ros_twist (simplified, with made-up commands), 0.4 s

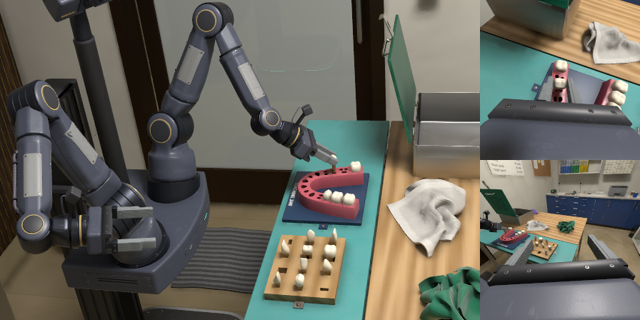R 249 -425 331, 91 38 -17, 39 -92 7, 110. L 521 222 95, 75 21 -63, 28 -96 2, 26. Base. Camera 817 -1501 1195, -27 81 -52, 96 24 -12

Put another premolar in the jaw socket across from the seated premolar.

right_twist: {linear: {x: 0.000, y: 0.000, z: 0.000}, angular: {x: 0.00, y: 0.00, z: 0.00}}
right_gripper: {position: 0.110}
left_twist: {linear: {x: 0.000, y: -0.001, z: -0.062}, angular: {x: 0.00, y: 0.00, z: 0.00}}
left_gripper: {position: 0.022}
cmd_vel: {linear: {x: 0.000, y: 0.000}, angular: {z: 0.000}}
